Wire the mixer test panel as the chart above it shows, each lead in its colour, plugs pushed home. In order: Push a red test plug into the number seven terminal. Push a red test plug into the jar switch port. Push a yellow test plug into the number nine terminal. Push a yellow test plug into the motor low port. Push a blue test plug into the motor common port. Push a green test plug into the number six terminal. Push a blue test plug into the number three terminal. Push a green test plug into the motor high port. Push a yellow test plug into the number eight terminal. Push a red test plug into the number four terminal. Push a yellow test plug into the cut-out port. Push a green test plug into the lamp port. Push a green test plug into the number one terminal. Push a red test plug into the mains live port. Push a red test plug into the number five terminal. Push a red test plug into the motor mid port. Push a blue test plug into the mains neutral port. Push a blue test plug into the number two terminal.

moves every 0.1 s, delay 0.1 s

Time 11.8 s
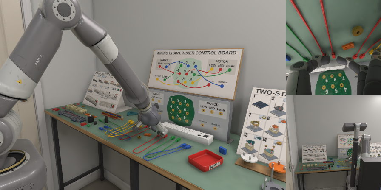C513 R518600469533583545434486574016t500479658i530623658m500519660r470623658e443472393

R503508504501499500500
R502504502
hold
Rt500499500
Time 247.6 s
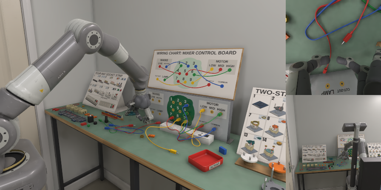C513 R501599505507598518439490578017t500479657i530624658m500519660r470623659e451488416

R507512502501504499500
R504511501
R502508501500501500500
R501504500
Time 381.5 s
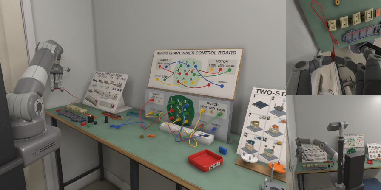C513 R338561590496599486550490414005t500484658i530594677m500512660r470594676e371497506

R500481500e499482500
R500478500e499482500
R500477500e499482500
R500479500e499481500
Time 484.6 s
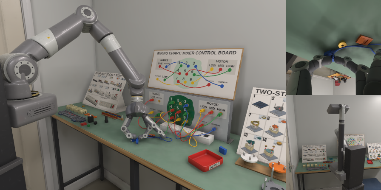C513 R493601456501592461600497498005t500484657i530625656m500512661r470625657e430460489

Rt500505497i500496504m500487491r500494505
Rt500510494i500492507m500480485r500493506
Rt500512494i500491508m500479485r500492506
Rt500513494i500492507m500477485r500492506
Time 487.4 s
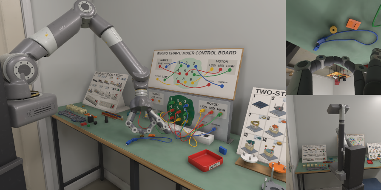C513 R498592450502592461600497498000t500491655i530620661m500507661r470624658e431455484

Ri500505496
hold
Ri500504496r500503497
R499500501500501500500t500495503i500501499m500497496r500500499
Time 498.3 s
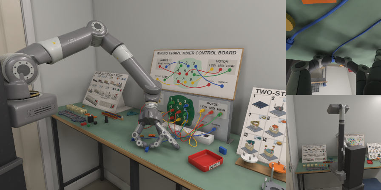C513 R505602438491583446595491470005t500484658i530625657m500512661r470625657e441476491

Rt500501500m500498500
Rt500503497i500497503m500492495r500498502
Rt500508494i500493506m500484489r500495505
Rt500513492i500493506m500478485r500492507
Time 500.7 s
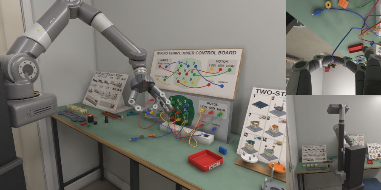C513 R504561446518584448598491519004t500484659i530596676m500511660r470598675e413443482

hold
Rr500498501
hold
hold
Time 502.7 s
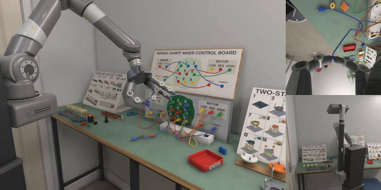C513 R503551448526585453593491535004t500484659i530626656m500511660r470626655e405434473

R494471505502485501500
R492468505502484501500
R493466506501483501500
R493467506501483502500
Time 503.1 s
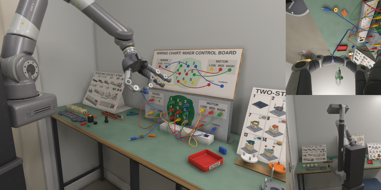C513 R500537451535586464581491557004t500484659i530626655m500511660r470626656e395423455

R493467505501483502500
R494467505501482502500
R494468505501482502500
R494469505500483501500
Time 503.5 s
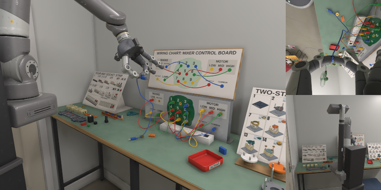C513 R497522454542588477562491578004t500484659i530626655m500511661r470626656e390418428

R494469504500483501500
R494470503500482502500
R495472502500482502500e492505465
R496473502500483501500e488504477
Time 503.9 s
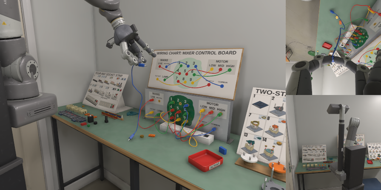C513 R494509455545589489538492592004t500484659i530626655m500511661r470626656e387420406

R497474501499483501500e486503484
R498475499499482501500e485502491
R501477497500482501500e482500499
R503478494500482501500e483499504
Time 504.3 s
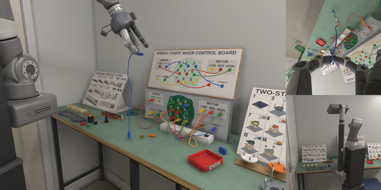C513 R494497455545589501511493599004t500484659i530626655m500511661r470626656e380421401

R505480493500482500500e487499505
R508483490500482500500e492499503
R510486487500482499500e497500501
R513490484500482499500e500499503
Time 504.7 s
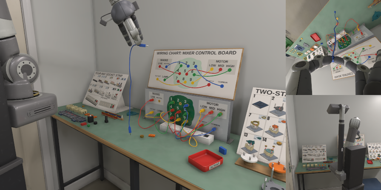C513 R497489450543589515480493598004t500484659i530626655m500511661r470626656e376420403

R517493481500482499500e505498507
R520496479500483498500e510498507
R521499477501483498500
R519501478501485498500
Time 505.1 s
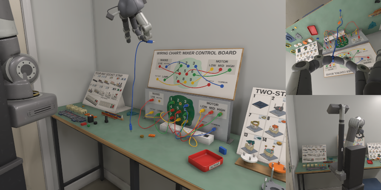C513 R505488442540588526457493590004t500484659i530626655m500511661r470626656e381420405

R517502481501488498500
R515503485501490499500
R513503487500492499500
R510502489500494498500e511500508
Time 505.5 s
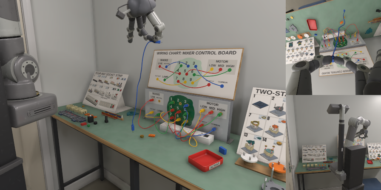C513 R512489435536587533443493582004t500484659i530626655m500512661r470626656e388419412

R507501491500496498500e508501499
R504501494e505501499
R502500498e502500500
R500500501500500500500e501500501
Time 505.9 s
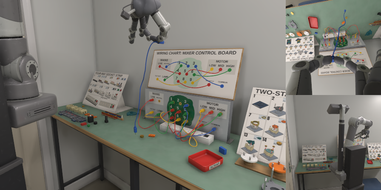C513 R514489433536586535439494579004t500484659i530626655m500512661r470626656e390419412

hold
hold
hold
hold
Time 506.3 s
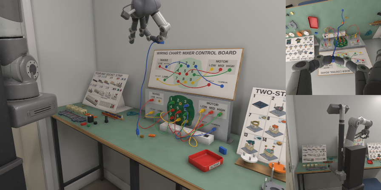C513 R514489433536586535439493579004t500484659i530626655m500512661r470626656e390419412

hold
hold
hold
hold
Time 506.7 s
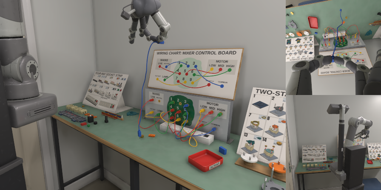C513 R514489433536586535439493579004t500484659i530626655m500512661r470626656e390419412

hold
hold
hold
hold
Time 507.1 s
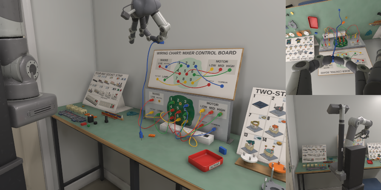C513 R514489433536586535439493579004t500484659i530626655m500512661r470626656e390419412

hold
hold
hold
hold
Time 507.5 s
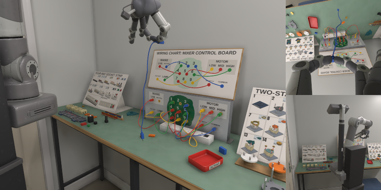C513 R514489433536586535439493579004t500484659i530626655m500512661r470626656e390419412

hold
hold
hold
hold
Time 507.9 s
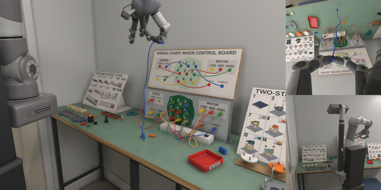C513 R514489433536586535439493579004t500484659i530626655m500512661r470626656e390419412

hold
hold
hold
hold
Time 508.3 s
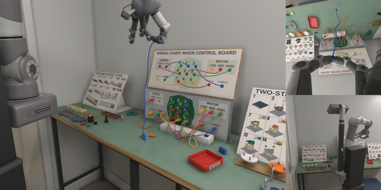C513 R514489433536586535439493579004t500484659i530626655m500512661r470626656e390419412

hold
hold
hold
hold
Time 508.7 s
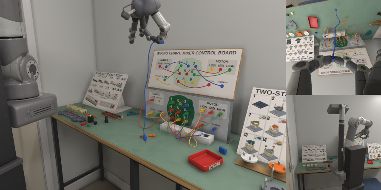C513 R514489433536586535439493579004t500484659i530626655m500512661r470626656e390419412

hold
hold
hold
hold
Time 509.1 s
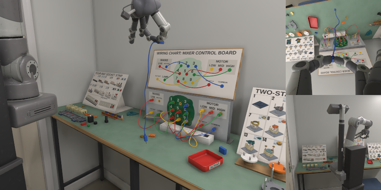C513 R514489433536586535439493579004t500484659i530626655m500512661r470626656e390419412

hold
hold
hold
hold
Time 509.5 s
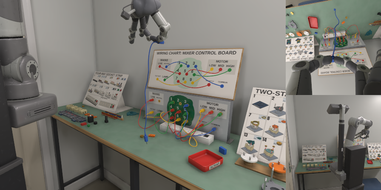C513 R514489433536586535439493579004t500484659i530626655m500512661r470626656e390419412

hold
hold
hold
hold
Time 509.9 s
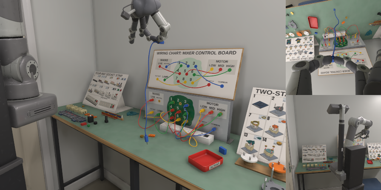C513 R514489433536586535439493579004t500484659i530626655m500512661r470626656e390419412

hold
hold
hold
hold
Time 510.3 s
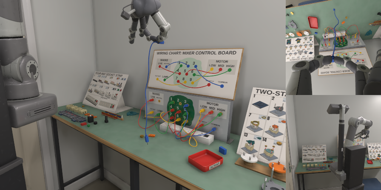C513 R514489433536586535439493579004t500484659i530626655m500512661r470626656e390419412

hold
hold
hold
hold
hold
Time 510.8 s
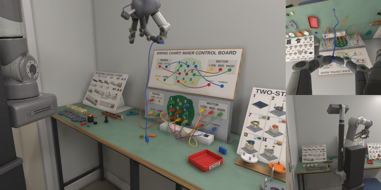C513 R514489433536586535439493579004t500484659i530626655m500512661r470626656e390419412

R500499500
R500498500
R499498500
R499497500
R499497500e500499504
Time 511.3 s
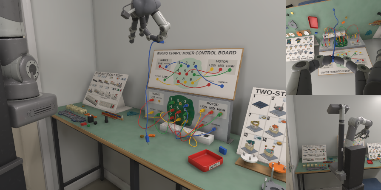C513 R514488433536586535440493579004t500484659i530626655m500512661r470626656e390419412

R499496500e500499507
R499496500e500499508
R499497500e500499508
R499498500e500499508
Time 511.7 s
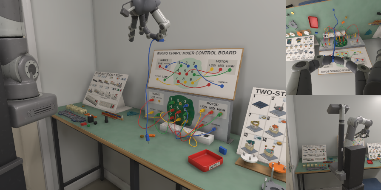C513 R513487433536586535439494579004t500484659i530626655m500512661r470626656e390418415

R499498500e500499508
R499497500e500500507
R499497500e500500506
R499497500e500500505
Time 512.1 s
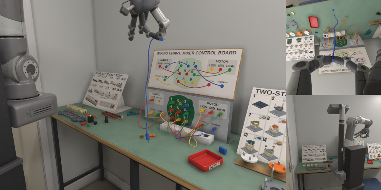C513 R513486433536586535439494579004t500484659i530626655m500512661r470626656e390418419

R499497500e500499504
R499498500e500499503
R499498501e500500502
R499497501e500500502
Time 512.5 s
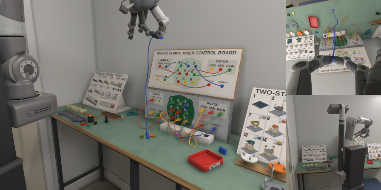C513 R513485433536586535439493579004t500484659i530626655m500512661r470626656e389418420

R499497500e500500502
R499497500e500500503
hold
R500498500
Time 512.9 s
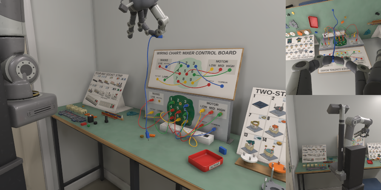C513 R512483433536586535439493579004t500484659i530626655m500512661r470626656e389418421

R499498501
Re500500503
R499499501
hold
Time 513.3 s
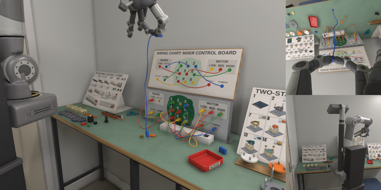C513 R512483433536586535439494579004t500484659i530626655m500512661r470626656e389418421

R500500501
hold
R500501501
Re502500505
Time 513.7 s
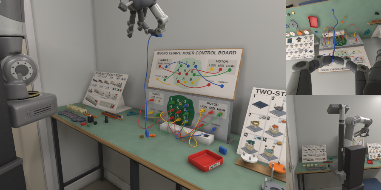C513 R512483434536586535439493579004t500484659i530626655m500512661r470626656e389418421

R501501500
R501502499
R501503500
R500503501
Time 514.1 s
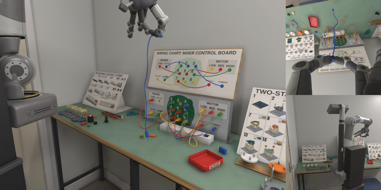C513 R512484434536586535439493579004t500484659i530626655m500512661r470626656e389418423

R500502501
R501502500
R501503499
R501504500
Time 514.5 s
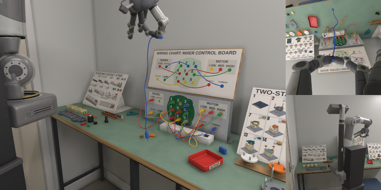C513 R512485434536586535439493579004t500484659i530626655m500512661r470626656e390418423

R500503500
R500503500
R501503500
R501503499
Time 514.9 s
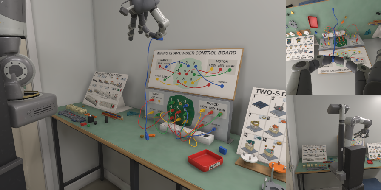C513 R513486434536586535439493579004t500484659i530626655m500512661r470626656e390418423

R500503499
R500502499
R501502500
R501502500
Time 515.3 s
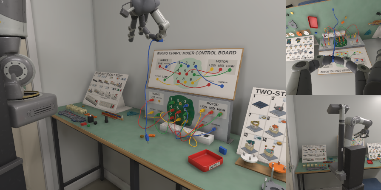C513 R513488433536586535439493579004t500484659i530626655m500512661r470626656e391418423

R501502499
R500501499
R500501500
R500501500
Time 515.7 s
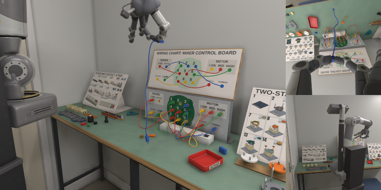C513 R513488433536586535439493579004t500484659i530626655m500512661r470626656e391418424

R500501500
R500501499
hold
hold
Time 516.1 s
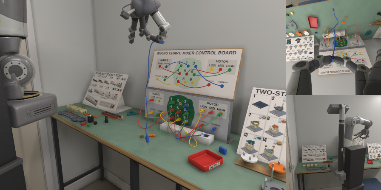C513 R513489433536586535439493579004t500484659i530626655m500512661r470626656e391418424

R501500500
hold
R500500500
hold
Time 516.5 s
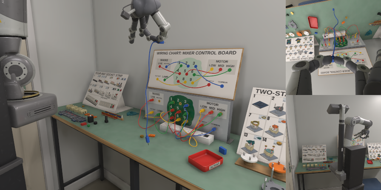C513 R514489433536586535439493579004t500484659i530626655m500512661r470626656e391418424

hold
hold
R498506502500499500500
R496513503
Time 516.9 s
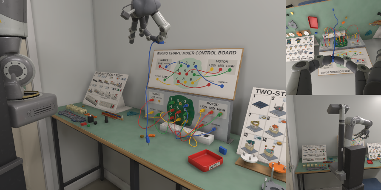C513 R513490433536586535439493579004t500484659i530626655m500512661r470626656e391418424

R493518505500499500500
R491521508501498499500
R488525511501497499500
R485528513500497499500
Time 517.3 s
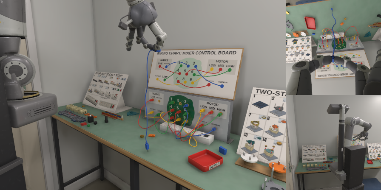C513 R509501437536586537436493577004t500484659i530626655m500512661r470626656e389418423

R483528517500498499500
R481527520501498499500
R480527522501497500500
R481526523501497500500
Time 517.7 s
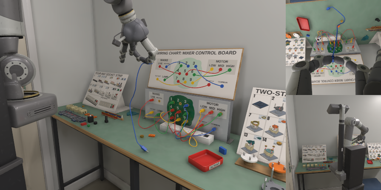C513 R501512445535585539434493574004t500484659i530626655m500512661r470626656e385418420

R484526524500497500500
R486526526500497500500
R488526527500497500500
R491527527500497500500
